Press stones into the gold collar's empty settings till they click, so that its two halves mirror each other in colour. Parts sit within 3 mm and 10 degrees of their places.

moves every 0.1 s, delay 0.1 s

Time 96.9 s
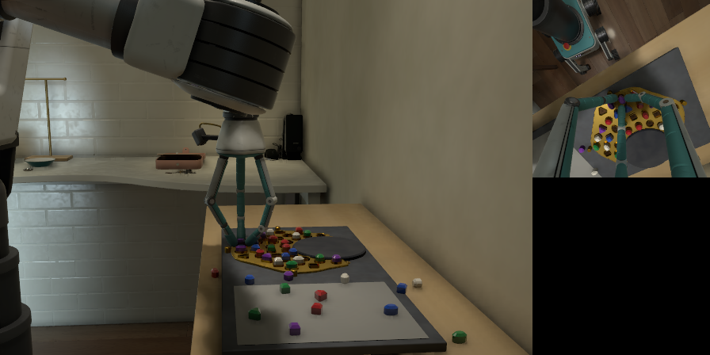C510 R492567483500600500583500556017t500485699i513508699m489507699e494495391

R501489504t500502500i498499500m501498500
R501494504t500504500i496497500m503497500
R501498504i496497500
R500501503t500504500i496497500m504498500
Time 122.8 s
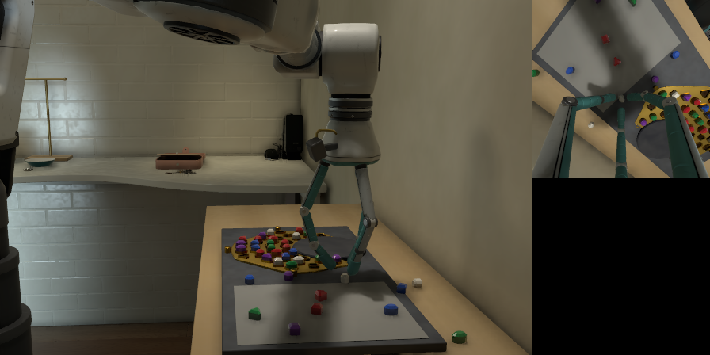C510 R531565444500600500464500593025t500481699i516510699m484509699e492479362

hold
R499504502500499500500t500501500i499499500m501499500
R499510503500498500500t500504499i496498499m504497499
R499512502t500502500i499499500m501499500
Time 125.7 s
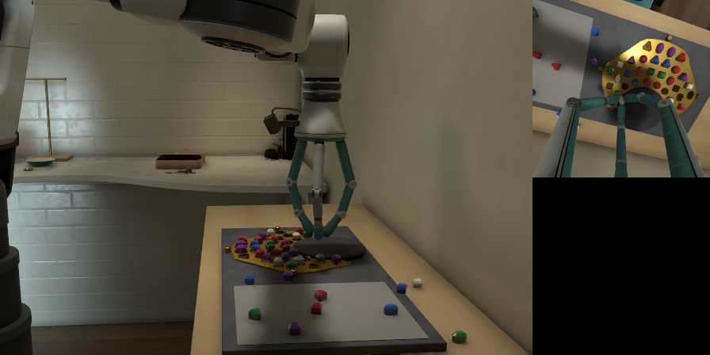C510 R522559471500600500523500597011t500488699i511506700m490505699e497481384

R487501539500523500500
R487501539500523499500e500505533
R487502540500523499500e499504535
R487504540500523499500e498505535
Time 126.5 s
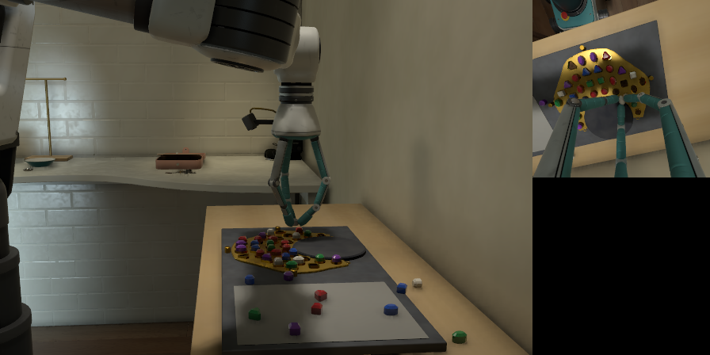C510 R514562497500600500571500571011t500488699i511506700m490505699e496486408

R495507514500519499500
R497504507500512499500
hold
hold
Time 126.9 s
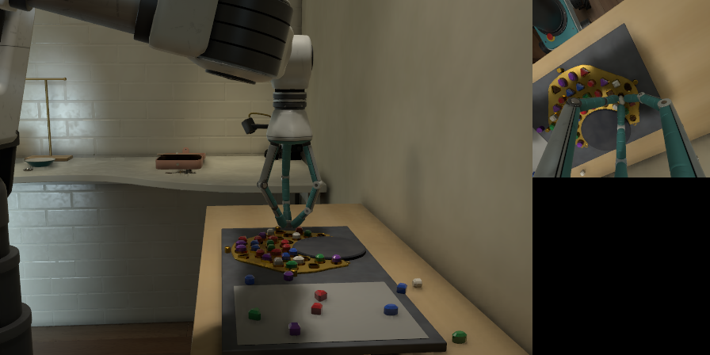C510 R513564501500600500583500556011t500488699i511506700m490505699e495488411

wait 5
R499499500
hold
hold
R499503500t500504499i492495496m507498497
R499507499t500505499i491494496m508497497
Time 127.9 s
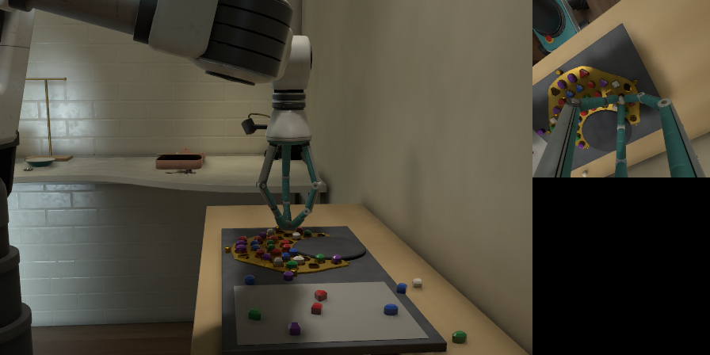C510 R513564501500600500584500555011t500488699i511506700m490505699e495488411

R499510499
R499509500t500504499i494496498m506498498
R499506501t500501499i498499499m502499499
R499504501t500499500i500501500m499500500
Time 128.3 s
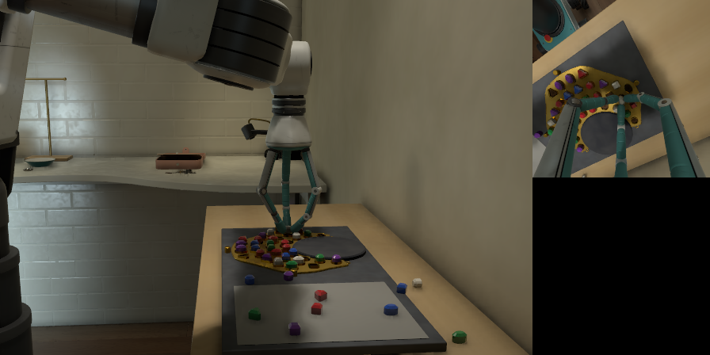C510 R513568501500600500584500555011t500488699i511506699m491505699e494490411

Rt500498500i501501500m499501500
Rt500498500i501501500m498501500
R499498500t500497500i502501500m498501500
R499496500
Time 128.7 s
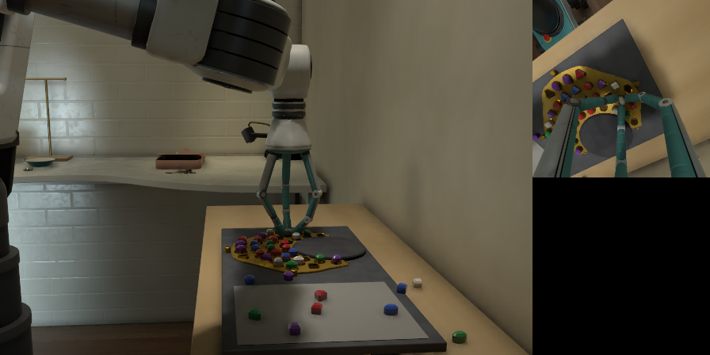C510 R513568501500600500584500555014t500487699i512507699m489506699e494490411

R499492500t500497500
R499489501m499501500
R501488502m498501500
R502490503t500501501i497499500m502499500
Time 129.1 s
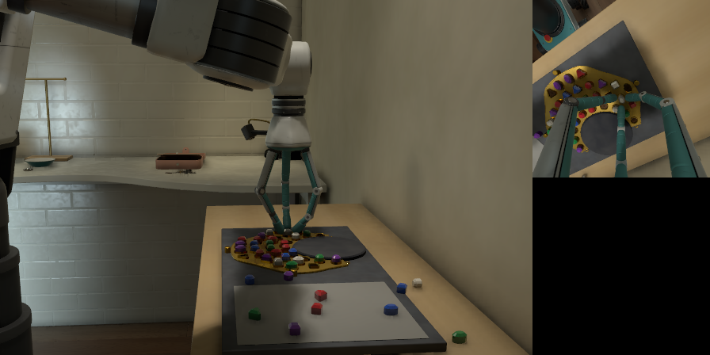C510 R513566501500600500584500555019t500484699i514508699m487507699e494489411

R503494504t500503501i496498500m503498500
R502498504t500504500i496498500
R501500503t500505500i496497500m504498500
R500501502t500505500i496497500
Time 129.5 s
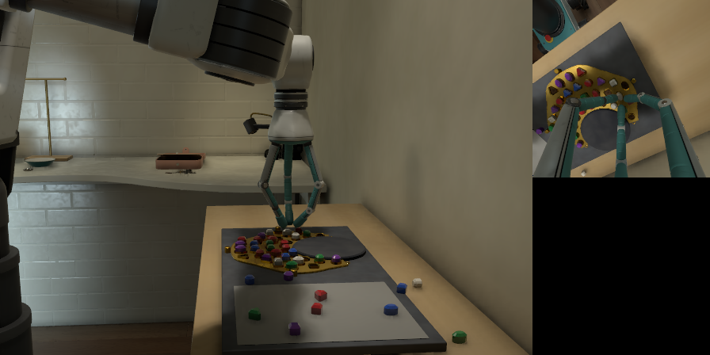C510 R514564502500600500584500555012t500487700i510506699m490506699e494488412

R499502501t500505500i496498500m504498500
R499503500t500505500i495498500m503498500
R498507500t500505500i496498500m503498500
R498510499t500505500m504498500
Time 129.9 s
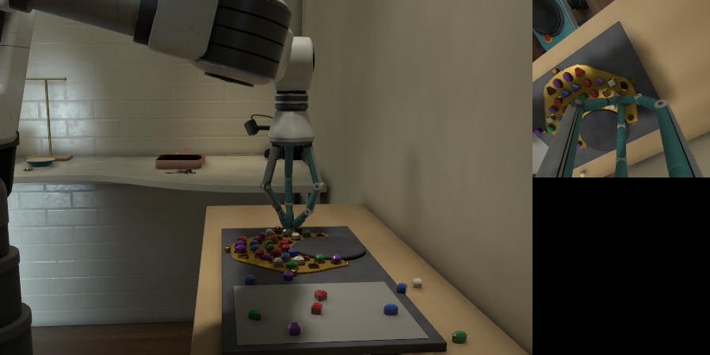C510 R514565502500600500584500555001t500493700i506503700m494504699e494488412

R498513499t500503499i496497498m503498499
R499516499t500506498i490493496m508494497
R499516500m509494496
R500515500i490493496
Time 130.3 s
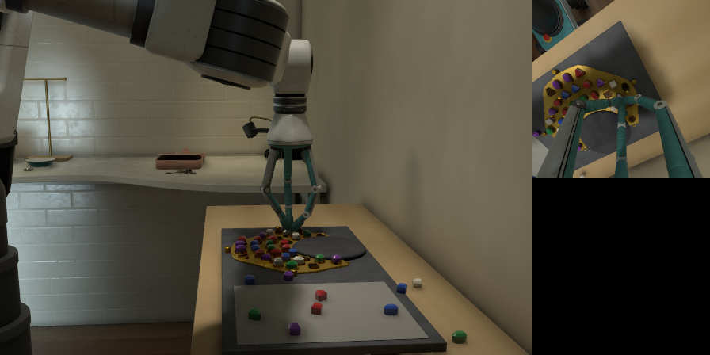C510 R513566502501600500583499555000t500497698i505504700m494504700e494489412

hold
R501514501499500501500
hold
R500514500
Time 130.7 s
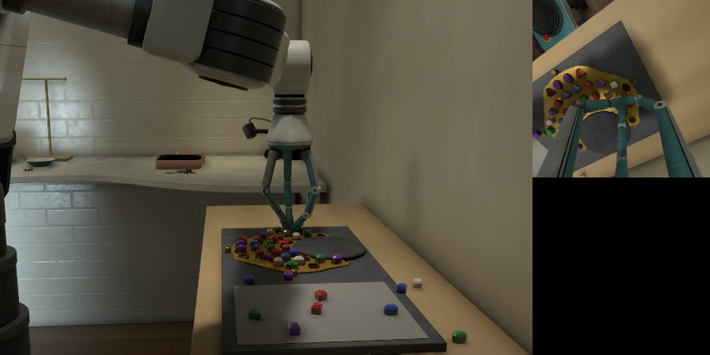C510 R513566502500600500583500555000t500498697i504505700m495505700e494489413

hold
R499512500
R499501500e502497497
R500490498
R500485490t500499501i496495497m503496498
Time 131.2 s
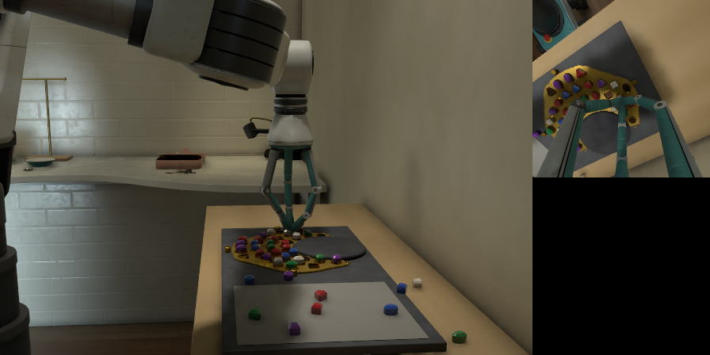C510 R513566502500600500583500555000t500498697i504505700m495505700e494489413

R499482479500501500500t500491501i505501499m495501499
R500484462t500486500i511505499m490505499
R502488447500502500500t500488500i511506500m490506500
R503491438500502500500e503496439
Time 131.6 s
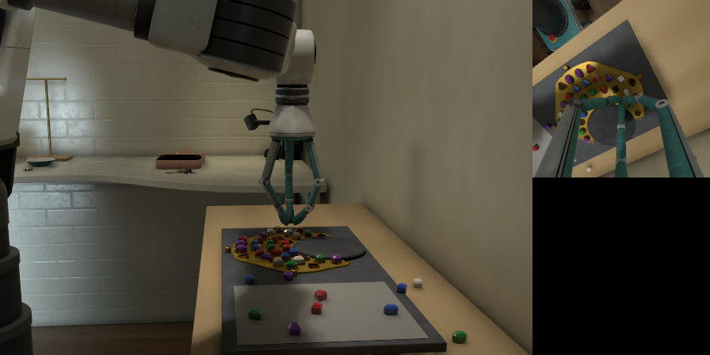C510 R514561494500600500584500554016t500485699i512507699m488507699e496487401

R502493435500502500500e499495436
R502495435500502500500e496495437
R502497435499502500500
R502498435499502500500
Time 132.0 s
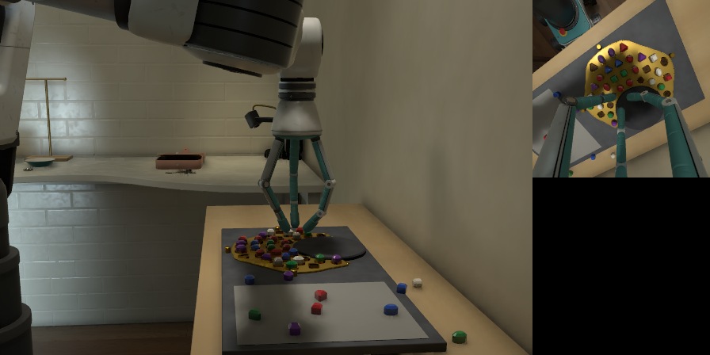C510 R515559471500600500585500552025t500481699i516509700m484509699e495485379

R503499436499502501500
R502501436499502501500
R502502436499502501500
R502504436499502500500e476496444
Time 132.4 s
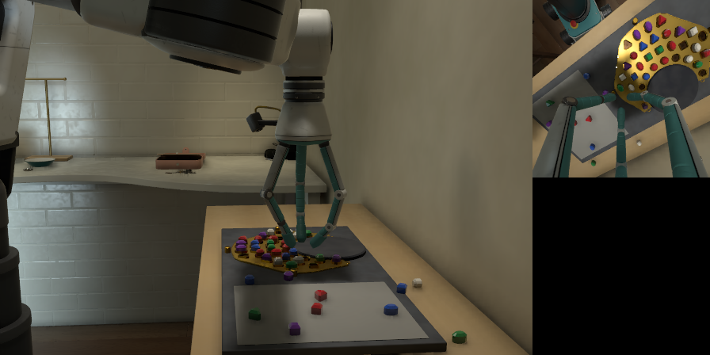C510 R516559452500600500586500551025t500481699i516509700m484509699e492485364

R503505436500502500500e473495446
R502507439500502500500
R502508444
R501509456499501500500
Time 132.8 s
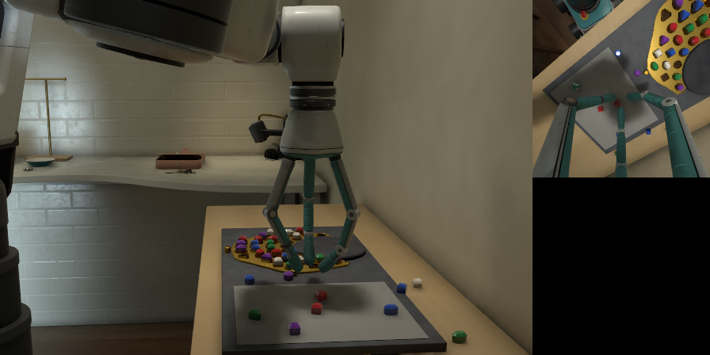C510 R517561427500600500588500548025t500481699i516509700m484509699e480484341

R501509470499501500500
R500506484
hold
hold
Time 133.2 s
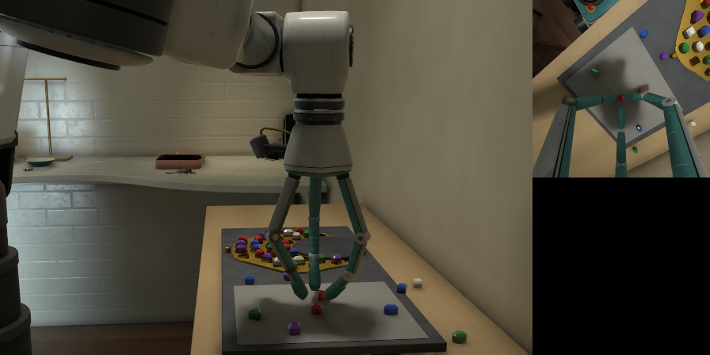C510 R518564417500600500588500547025t500481699i516509700m484509699e476484336

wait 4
R500499502
hold
hold
R499499501
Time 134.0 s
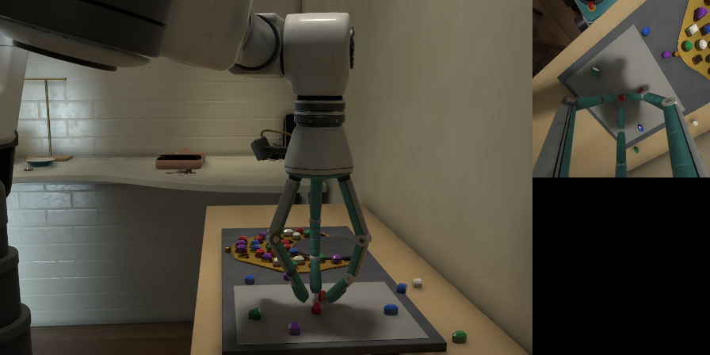C510 R518564417500600500588500547025t500481699i516509700m484509699e476484336

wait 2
R499505501t500501500i498499500m501499500
R499511501500499500500t500503499i495497498m504498499
R499513501t500501500i498499500m501500500
R499510501500499500500t500503499i497498499m503498499
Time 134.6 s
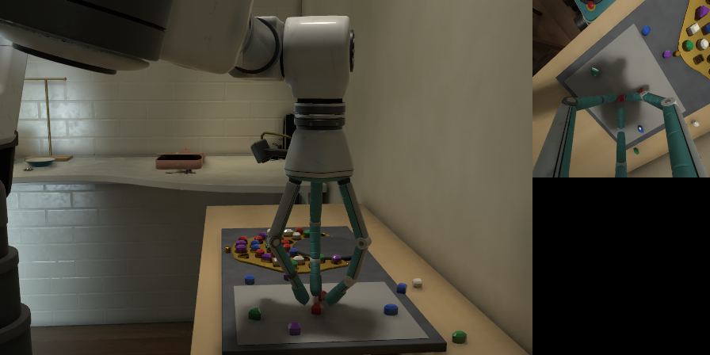C510 R518566417500600500588500547021t500483699i514508699m485508699e476485336

R499505501t500500501i500500501m500500501
R499502501t500503501i497498501m503498501
Rt500503501
R499500501t500505500i496498500m504498500
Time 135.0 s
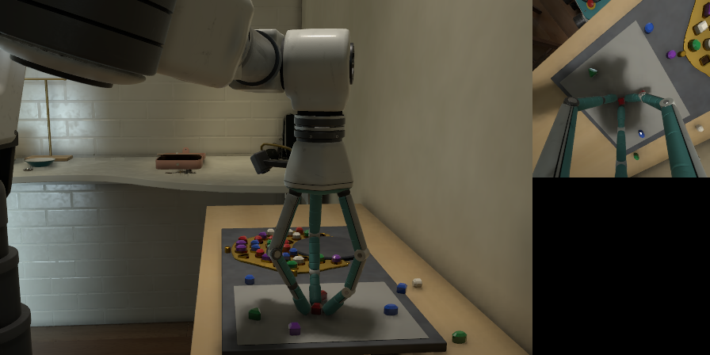C510 R518569417500600500588500548017t500484699i512507699m487508699e476487336

Rt500505500i495497500m505497500
Rt500501499i498499499m502499499
Rt500504499i495497498m505497498
Rt500504498
R499497501
R499494501
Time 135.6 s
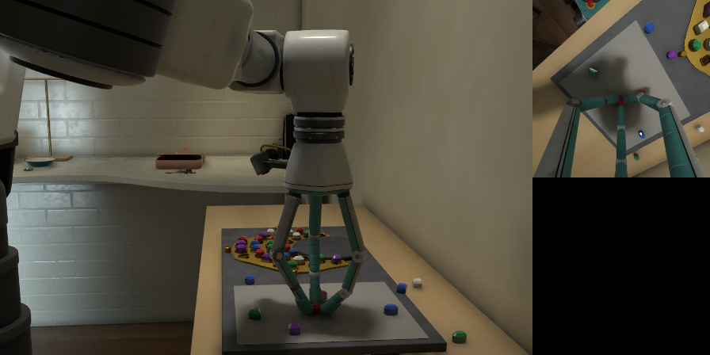C510 R518569417500600500588500548011t500488700i510506700m489506700e476487337

R499489501
R500484501
R500482506500499500500
R500483516500496500500
